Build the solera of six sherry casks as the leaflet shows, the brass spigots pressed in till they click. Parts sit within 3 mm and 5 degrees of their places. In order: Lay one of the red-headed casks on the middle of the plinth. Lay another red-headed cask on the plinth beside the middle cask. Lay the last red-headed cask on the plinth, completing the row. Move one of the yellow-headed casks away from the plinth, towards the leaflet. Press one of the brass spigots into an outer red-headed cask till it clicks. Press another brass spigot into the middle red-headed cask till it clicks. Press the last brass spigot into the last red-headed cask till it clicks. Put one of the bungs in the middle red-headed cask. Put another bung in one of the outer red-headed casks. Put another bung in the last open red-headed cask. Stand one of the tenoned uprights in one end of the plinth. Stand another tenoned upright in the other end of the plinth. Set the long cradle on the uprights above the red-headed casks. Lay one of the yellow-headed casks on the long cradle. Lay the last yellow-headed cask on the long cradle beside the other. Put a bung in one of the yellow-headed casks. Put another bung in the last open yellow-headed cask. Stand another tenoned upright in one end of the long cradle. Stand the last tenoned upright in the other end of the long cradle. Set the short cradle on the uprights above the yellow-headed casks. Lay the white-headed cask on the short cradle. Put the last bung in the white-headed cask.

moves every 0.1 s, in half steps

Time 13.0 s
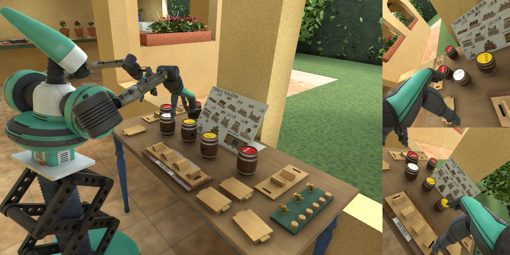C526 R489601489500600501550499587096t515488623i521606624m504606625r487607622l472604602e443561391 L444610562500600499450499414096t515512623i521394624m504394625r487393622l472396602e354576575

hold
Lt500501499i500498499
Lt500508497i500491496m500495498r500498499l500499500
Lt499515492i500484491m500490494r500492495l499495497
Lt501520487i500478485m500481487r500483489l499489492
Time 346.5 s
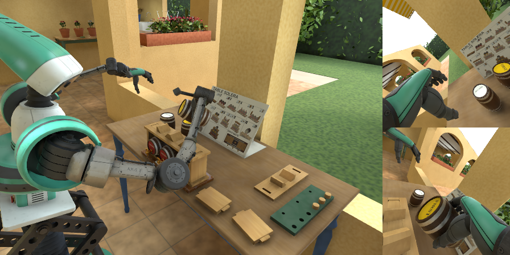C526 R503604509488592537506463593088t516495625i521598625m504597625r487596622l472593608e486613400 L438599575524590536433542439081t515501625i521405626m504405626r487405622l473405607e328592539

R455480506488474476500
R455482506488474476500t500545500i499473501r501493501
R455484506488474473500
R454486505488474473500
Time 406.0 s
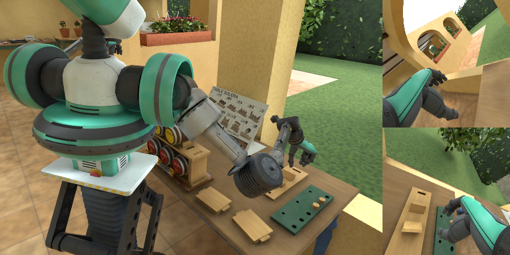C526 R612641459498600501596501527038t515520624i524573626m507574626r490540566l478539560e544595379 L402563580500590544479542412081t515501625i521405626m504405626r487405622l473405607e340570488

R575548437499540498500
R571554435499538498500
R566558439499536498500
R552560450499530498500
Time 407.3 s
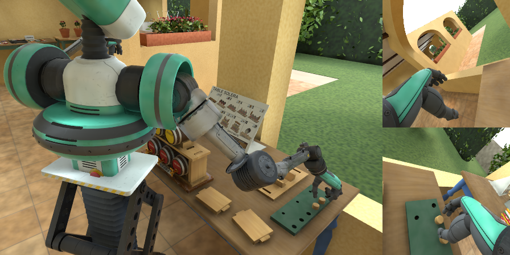C526 R632664441499600501599501489038t515520624i524573626m507574626r490540566l478539560e544599388 L402563580500590543479542412081t515501625i521405626m504405626r487405622l473405607e340570488

R503500503500502497500
R505504506
R505512506500500497500
R507518505
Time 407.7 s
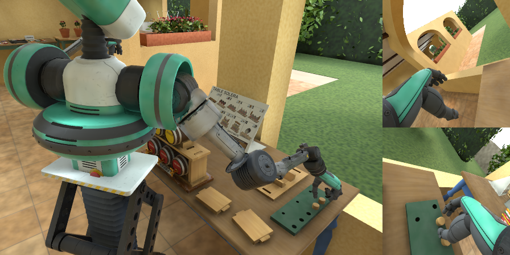C526 R633666442500600501599500489038t515520624i524573626m507574626r490540566l478539560e544599389 L402563580500590543479542412081t515501625i521405626m504405626r487405622l473405607e340570488

R504520505
R501520502
R500516500
R499508498
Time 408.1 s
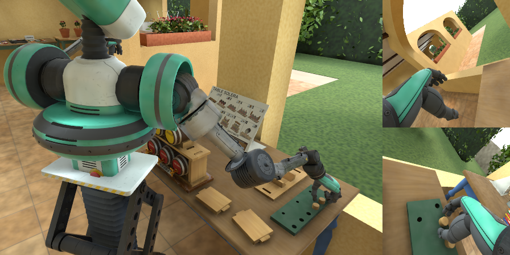C526 R633669442500600501599500489038t515520624i524573626m507574626r490540566l478539560e544600392 L402563580500590543479542412081t515501625i521405626m504405626r487405622l473405607e340570488

R499502498
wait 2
Rt500505500i500494500m500494500
R500500500
Rt500505500i500493500
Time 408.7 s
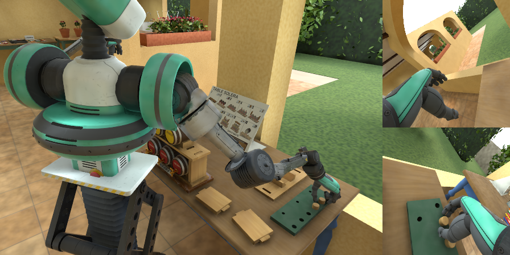C526 R633669442501600501599500489031t515523624i524569626m507570626r490540566l478539560e543600392 L402563580500590543479542412081t515501625i521405626m504405626r487405622l473405607e340570488

Rt500504500i500493500m500494500
Rt500504500i500493500m500494500
Rt500504500i500493500m500494500
Rt500505500i500493500m500494500
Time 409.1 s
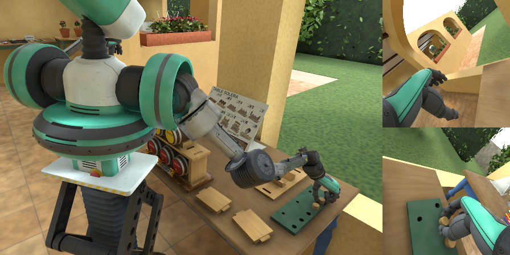C526 R633669442501600501599500489020t515528625i524561626m507563626r490540566l478539560e543600392 L402563580500590543479542412081t515501625i521405626m504405626r487405622l473405607e340570488

Rt499500500i500498499m500497500
Rt500505499i499496499m499498499
Rt501509497i499495497m499496497r500501498l501500498
Rt501511497i499494498r500500497
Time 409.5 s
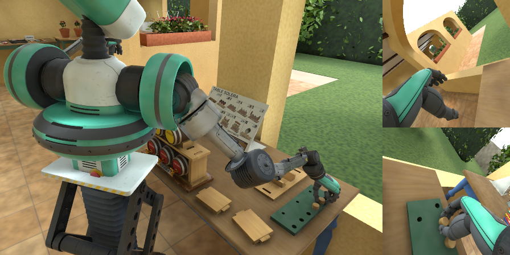C526 R633669442501600501599500489017t515528625i524560626m506562626r490540565l479539559e543600392 L402563580500590543479542412081t515501625i521405626m504405626r487405622l473405607e340570488

Rt501508498i499495498l501500497
Rm500497499r500500497l501500497
Rr500500497
Rl501500498
Rr500500497l500500498
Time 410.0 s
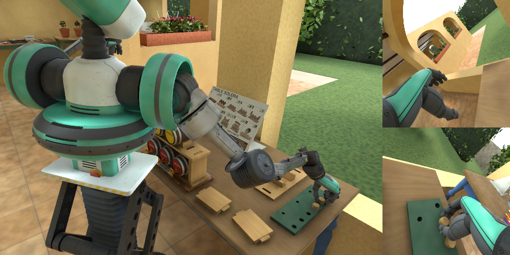C526 R633669442501600501599500489017t515529624i524560626m506562625r490540561l479539555e543600392 L402563580500590543479542412081t515501625i521405626m504405626r487405622l473405607e340570488

hold
R500498500r500501497l500500498
R500494500
R500486500
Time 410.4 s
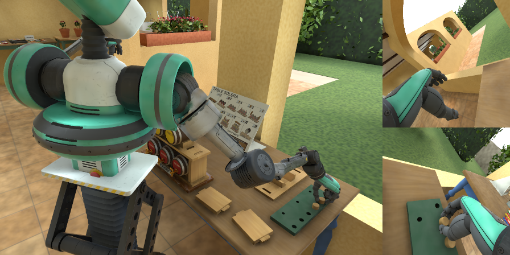C526 R633669442501600501599500489017t515529624i524560626m506561625r490541558l479539553e543600392 L402563580500590543479542412081t515501625i521405626m504405626r487405622l473405607e340570488

R499478498r500501499l500501499
R500468500
R500462500e507488484
R500462500r499502499l500501499e507486484
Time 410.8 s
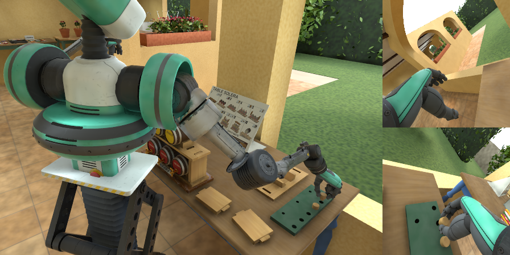C526 R633662442501600501599499489017t515529624i524560626m506561625r490541557l478540552e544599389 L402563580500590543479542412081t515501625i521405626m504405626r487405622l473405607e340570488

R500468500
R500478500
R500488500
hold
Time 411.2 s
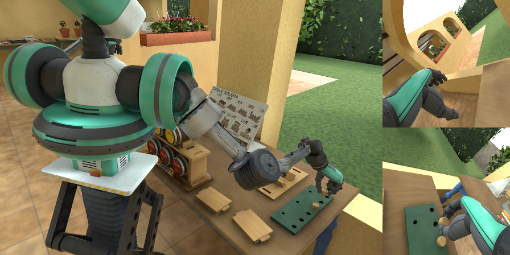C526 R633658442501600501599500489017t515529624i524560626m506561625r490543556l478541551e545597387 L402563580500590543479542412081t515501625i521405626m504405626r487405622l473405607e340570487

hold
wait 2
R494488508500496500500
R484478521500490500500
R470464536502480499500
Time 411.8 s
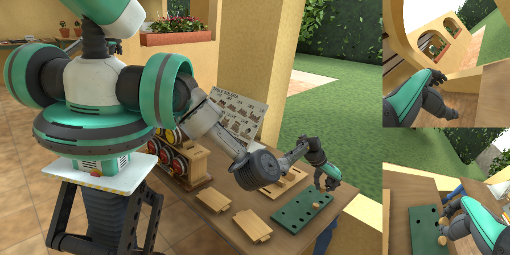C526 R631655445501600501600499494017t515529624i524560626m506561625r490543556l478541551e545597386 L402563580500590543479542412081t515501625i521405626m504405626r487405622l473405607e340570488

R457454545500472500500
R446446551500466500500
R440446553500464500500t500510497i499494498l500501500
R435450553500462500500t500511497m500496498
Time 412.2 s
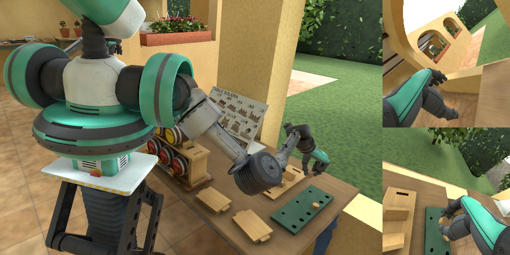C526 R620644455502600501598498518017t515529624i524560626m506562625r490543556l478542551e544596381 L402563580500590543479542412081t515501625i521405626m504405626r487405622l473405607e340570488

R432452553501462502500i498493498e505486478
R429454550500462503500t501511497m500495498
R428456548500460503500t502511497
R425456548500460503500
